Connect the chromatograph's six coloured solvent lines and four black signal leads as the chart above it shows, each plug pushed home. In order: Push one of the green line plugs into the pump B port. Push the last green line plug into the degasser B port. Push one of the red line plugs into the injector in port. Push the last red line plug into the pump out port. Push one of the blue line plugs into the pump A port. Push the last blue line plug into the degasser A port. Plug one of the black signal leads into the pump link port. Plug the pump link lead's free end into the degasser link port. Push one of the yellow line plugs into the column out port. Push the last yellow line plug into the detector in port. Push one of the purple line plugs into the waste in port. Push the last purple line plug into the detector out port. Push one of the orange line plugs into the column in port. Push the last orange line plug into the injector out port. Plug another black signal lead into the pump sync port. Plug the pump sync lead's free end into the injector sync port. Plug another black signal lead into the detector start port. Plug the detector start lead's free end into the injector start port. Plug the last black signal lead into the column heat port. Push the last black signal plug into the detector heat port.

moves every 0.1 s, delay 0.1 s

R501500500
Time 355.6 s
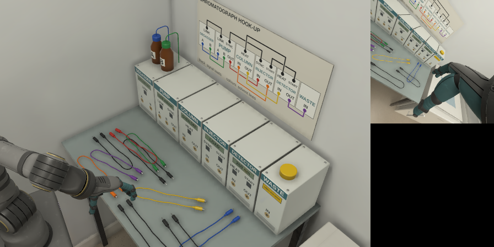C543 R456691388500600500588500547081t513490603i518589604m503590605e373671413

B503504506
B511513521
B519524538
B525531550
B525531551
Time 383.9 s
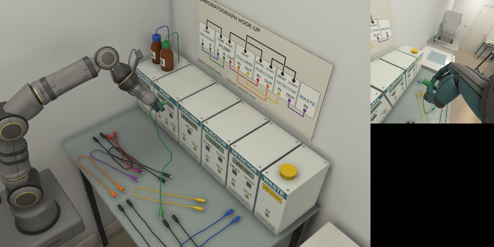C543 R480690478535587535560508421002t515529590i515548592m506538552e383672441

R487541564500491505500
R485544561499492506500
R485549556498494506500
R484552552497495506500
R484554547496497506500
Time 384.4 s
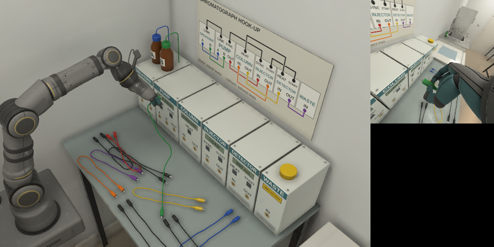C543 R473707501525589537567512427002t515529590i515548592m506538552e387674446

R485556543495497506500
R486557540494498505500
R487558538494499504500
R487559536494499502500
R488561535494500501500
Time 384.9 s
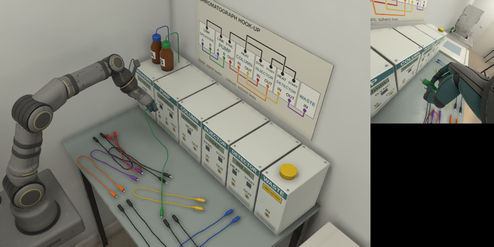C543 R467729517519593530568510427002t515529590i515548592m506538552e394678455

R488562533495500501500
R489563531495500500500
R492564529495500500500
R496565528494501499500
R501566527495501498500
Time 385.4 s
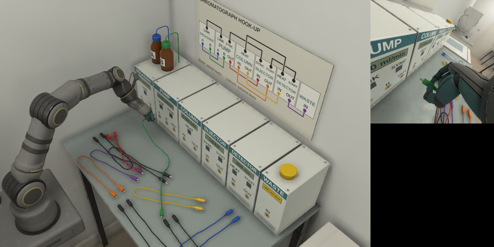C543 R463754529519595523568505427002t515529590i515548592m506538552e401687468

R505566526496501496500
R511558524499502494500
R516546522502503493500
R519531520505503492500
R519518517507503493500
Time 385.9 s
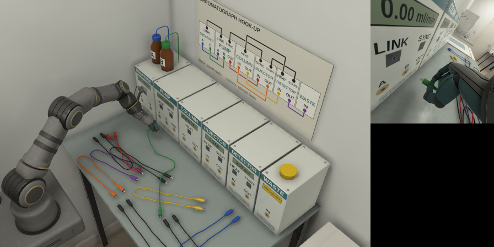C543 R467774538526594521566499424002t515529590i515548592m506538552e406701481

R516509513506502494500
R513504508505502496500
R508501505
hold
hold
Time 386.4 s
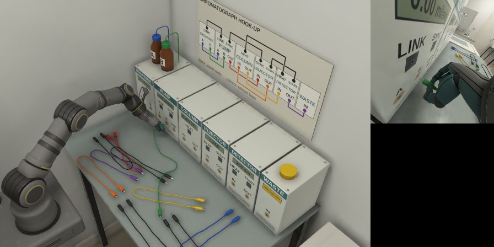C543 R472777542531592526564500423002t515529590i515548592m506538552e407706483

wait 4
R499500499
hold
Rt501513494i503486491
hold
hold
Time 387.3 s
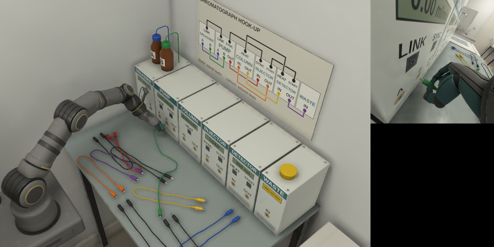C543 R472777542531591526564500423002t515529590i515548592m506538552e407706483

R501497499499499501500
R501496499498498502500
R501495499
R501497499
R502498500
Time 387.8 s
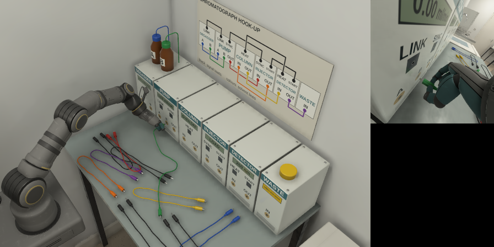C543 R472776542529592525565500424002t515529590i515548592m506538552e407706483

R504499501
R504499502
R504500502
hold
R503500501
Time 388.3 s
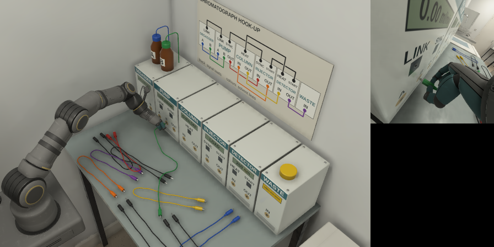C543 R473776543529592525565500424002t515529590i515548592m506538552e408707483

hold
R502499500
hold
hold
R500500499
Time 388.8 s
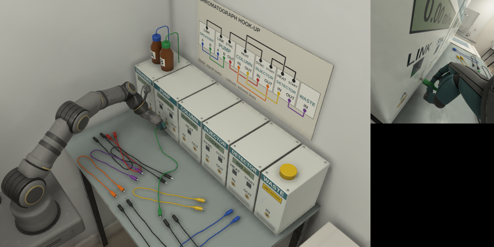C543 R473776543529592525565500424002t514529590i515548592m506538552e408708483

R498500498
R497500497
R496499496
hold
R498499497
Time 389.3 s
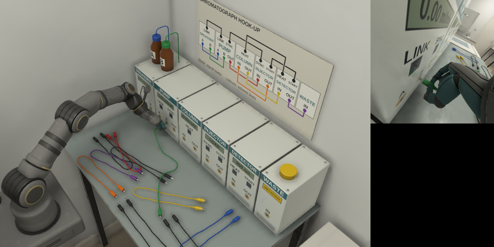C543 R473776542529592525565500424002t514529590i515548592m506538552e407706483

hold
hold
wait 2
R500499500501500500500
hold
R502499501
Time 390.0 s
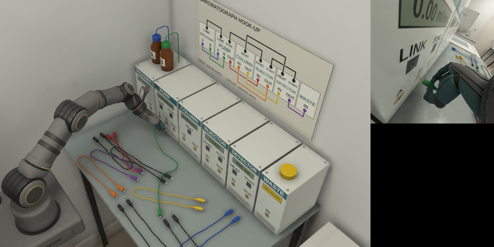C543 R472776542529592525565500424002t514529590i515548592m506538552e407706483

R503499501
R504499502
hold
R503500502
R503500501
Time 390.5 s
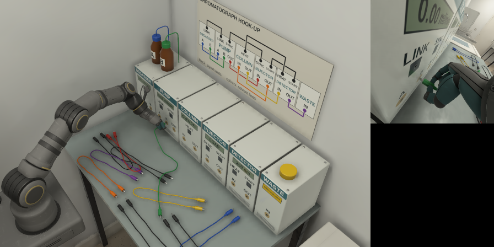C543 R473776543529592525565500424002t514529590i515548592m506538552e408707483

R503500501
hold
hold
R501499500
hold
hold
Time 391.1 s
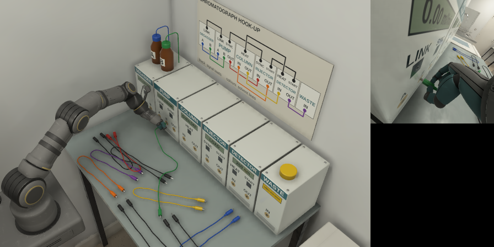C543 R473776543529592525565500424002t514529590i515548592m506538552e408707483

R500499500504501495500t503518490i504482487
R500499500507502491500t503519489i504481485
R500499500508503490500t504520489
R500499501507502491500
hold
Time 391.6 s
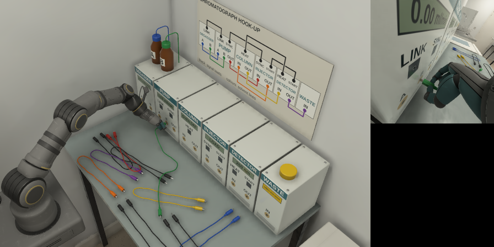C543 R474776543537588530563500423002t514529590i516548592m506538552e406705483

R502499502
R503498503
R504499504
R504498505
R505499506
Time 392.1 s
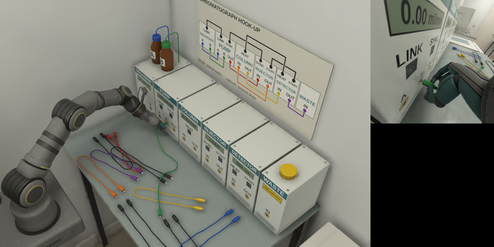C543 R474775544540586532563500422001t514530591i515549592m506538552e406705483

R506499506
R506499507
R507499507
R508499507
R506500506
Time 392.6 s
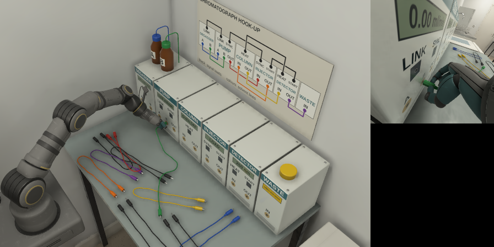C543 R475775545540586532562500422001t513530590i515549592m506538552e406707484

hold
R503499503t505520487i505480485
R501499501
R500499499
R499499498
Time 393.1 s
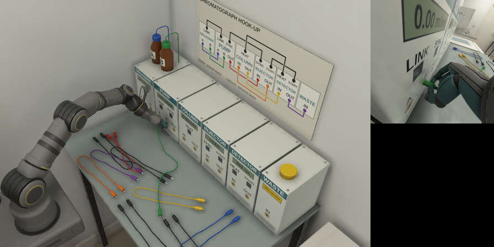C543 R476775545540586532562500422001t513530590i515549592m506538552e406707484

hold
hold
hold
hold
R499499499500500501500t503515491i504484490
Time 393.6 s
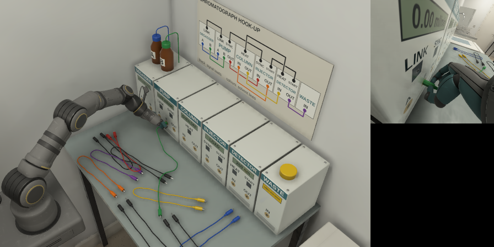C543 R475775545540586532563500422001t513530591i515549592m506538552e406706484

R499499499499500502500t501506497i501494497
R499499499498500503500t500499500i500501500
R500499499497500504500t500498500
R499499498497500504500t500498500i500502500
R498497497t500497500i500502500
R496494496498500503500t499494500i499506499m500500502
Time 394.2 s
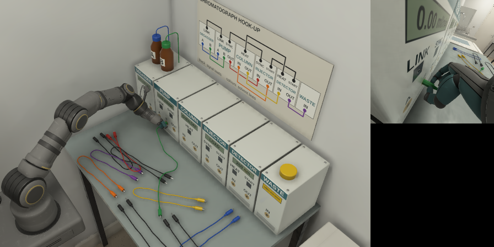C543 R475775544537588530563500422005t514527591i515551593m506538552e407707484

R494491495498500502500t500493501i499506499m500499505
R495492495t501497500m500499507
R497495496499500501500i500501500m500499506
R499497498m499500505
hold
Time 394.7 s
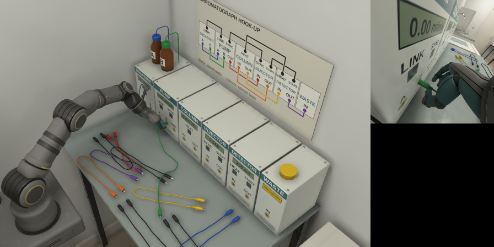C543 R473773543535589528563500422012t514522591i514557592m506536559e407705482

Rm500500502
hold
R500499499i500499499m500500501
R497498496t500501500
R493497492i500499500
R486495485500504501500
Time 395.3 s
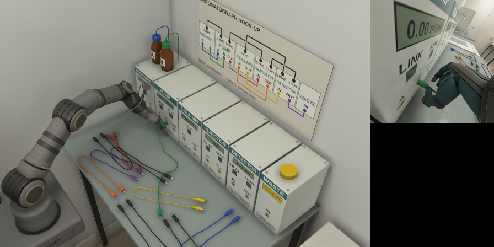C543 R472773542535590528563500422011t514523591i514556591m505536562e406703482

R481494477501509502500
R477493465502517502500
R476493454502524502500
R479493445501529502500
R484494439500532502500
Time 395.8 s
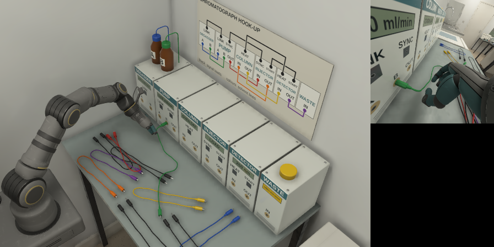C543 R464770529538590522545503411010t514523591i514556592m505536562e403695477

R491496437499534501500
R497498436498534500500
R502500436498534499500e502493489
R506501436498534498500
R509502436498534498500
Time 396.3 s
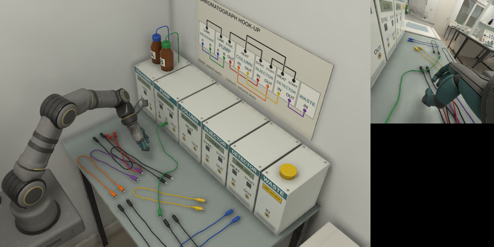C543 R464770505544590503503502400010t514523591i514555592m505536562e403690471

R511502436498534498500
R512504437498535498500
R513505437498535498500
R513507438498535498500
R513508438499535499500
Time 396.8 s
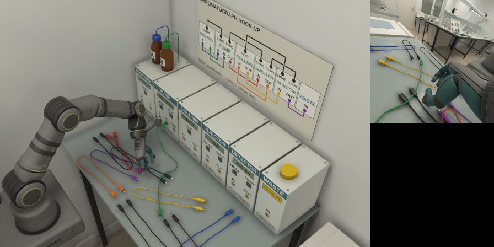C543 R468771480543588481459501409010t514523591i514556592m505536562e409691467

R513512440499536500500
R512516441499536500500
R511521450500537501500
R509524460500536501500e535527481
R507524472501534501500e536530477
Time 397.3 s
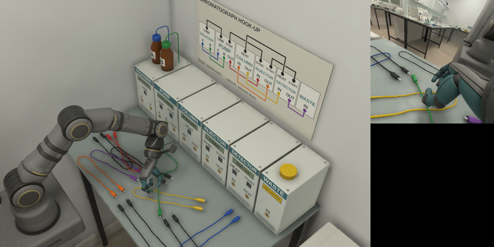C543 R473777459529588462421500439010t514523591i514556592m505536562e419698462

R505522481501531500500e532529475
R503518488500524500500e524524480
R502513493500517500500e516518486
Re509510492
hold
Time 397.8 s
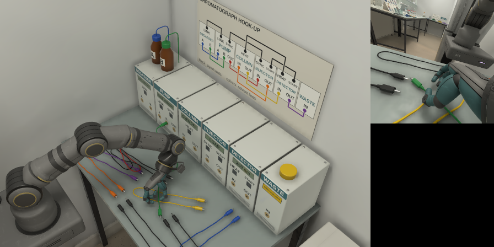C543 R474784453516588455406500466010t514523591i514555592m505536562e429707455

R500501500
hold
R500500500
hold
R500500499
R502502496
R503504493e503503493
R505507489e505505489
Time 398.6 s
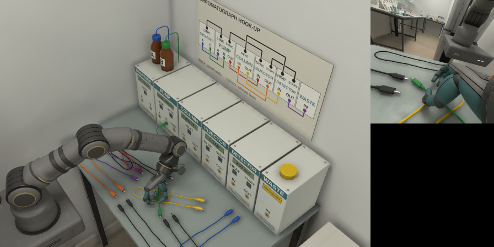C543 R474785453516588455406500467010t514523591i514555592m505536562e430707454

R506508487501501500500e506506488
R506510486
R505510487
R504509490
R503507493
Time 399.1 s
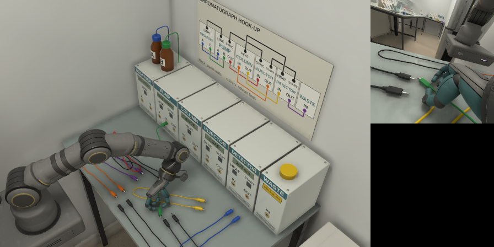C543 R476788448515588456405500468010t514523591i514555592m505536562e432710451

hold
hold
hold
R500501499t500502500i500497500
Rt500504500i500495500
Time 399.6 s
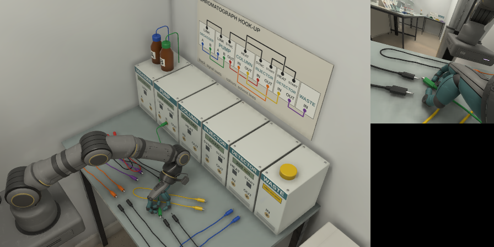C543 R477789447515588456405500468010t514524591i514555592m505536562e432710451

hold
Rt500503500i501495500
Rt500502500i501495500
Rt500498500i500499500
Rt500500499i500498499m500500499
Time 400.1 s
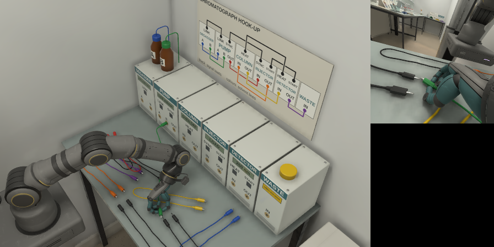C543 R477789447515588456405500468004t515527591i515550592m505536562e432710451

Rt500503498i500496497m500500497
R500500500t500506497i501495497
R500497500m500500497
R500493500t500504499i500496499m500500497
R500487500t500502500i500498500
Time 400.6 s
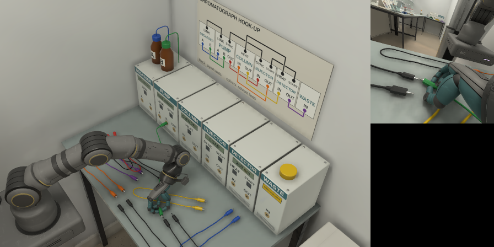C543 R477789447515588456405500468003t515527589i515549591m505537559e432710451

R500482500m500500497
R500478500
R500477500t501502499m500501498
R500483499
Rt501503499i501496498
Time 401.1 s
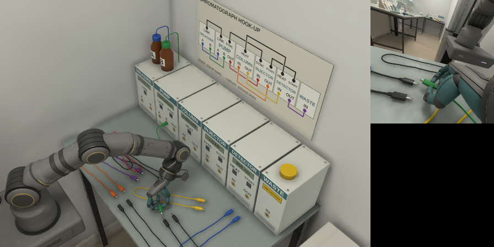C543 R477782447515588456405500468004t515527590i515549592m505537555e430706450

hold
R500498500
hold
hold
hold
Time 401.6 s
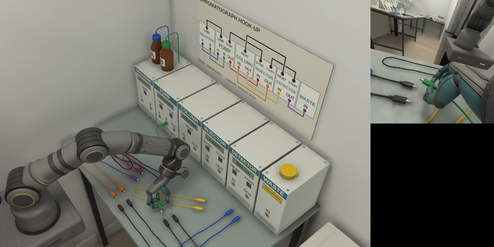C543 R476781447515588456405500468004t515527590i516549592m505538555e430705450

hold
R499498505501498499500t501505498i501495497
R498495510502495499500t501506498i501494497m500500499
R495492520504488500500t501507498
R492490530506482500500m500500498
R488489542507475500500i501494497
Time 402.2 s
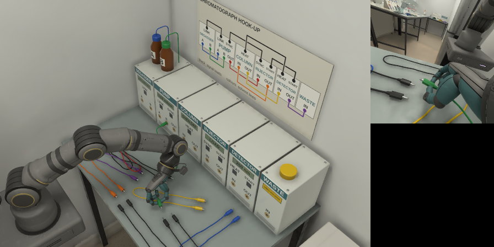C543 R475779452520590461409502459003t515528590i516548592m505538554e428702451

R484489553508469500500
R481489559508467500500t501507497i501492496
R479490562509466501500t501509496i502491495
R478492563509467501500t501510495i502490494
R478493563509468501500t501511495i502489494
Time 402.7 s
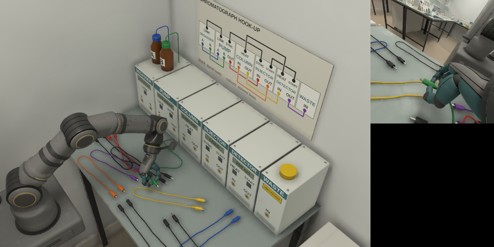C543 R469775474531593481433508426002t515528590i518548592m505538553e420694456

R478495563509469500500t501512494i500488492
R478495563509469500500t502513494i501487492
R478496563509469500500
R478496563509470500500t503511495i502489494
R478497564509470499500t502508497i502493496
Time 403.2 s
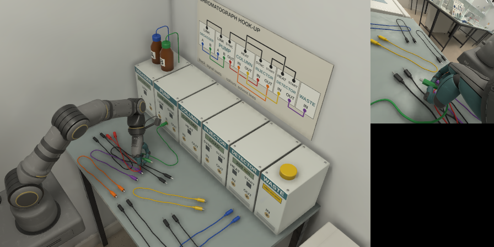C543 R460774499534594506469517407002t515528590i515548591m505538553e414692461

R478497564510471499500t501505498i501495497
R479498564510472499500
R480498564510472499500t501506498i501493497
R481499564510473498500i501494497
R482499565510473498500t501507497i501493496
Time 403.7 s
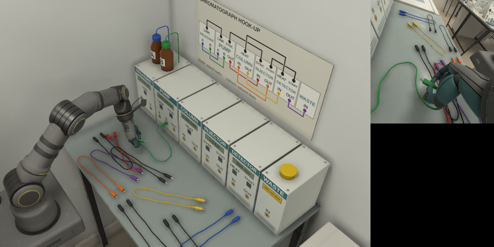C543 R451773524528591529505529404003t515528590i516548592m505538553e411693467

R485500565509474497500t501509496i501491495
R488501565509475496500t501510495i502490494
R494504566510476495500t501511495i502489494
R501506564510477494500t502513494i503488493
R509508557510479493500i502488492
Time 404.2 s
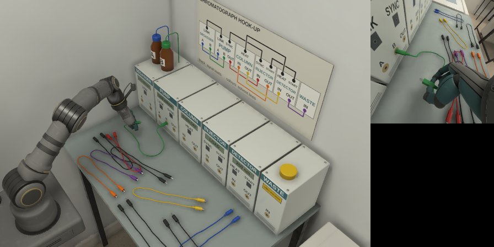C543 R446774550519586548537539415002t515528590i518548591m505538553e410700476

R515508548508480492500i501487492
R518507536507483493500i502488493
R518505527505486493500
R515502518504490495500
R512501511
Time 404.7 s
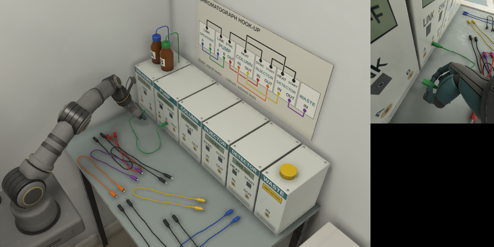C543 R451776565515580558557541429002t515528590i517548592m505538553e410708482

R507500505501496498500t502509496i500491495
Rt501505498i499494497
hold
hold
hold
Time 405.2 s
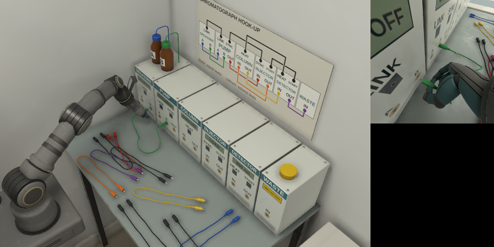C543 R453776567514579560560541432003t515527590i515548592m505538553e410709482

hold
R502499499500504501500
R503499499500507501500
R503499499500507501500
hold
R502499501
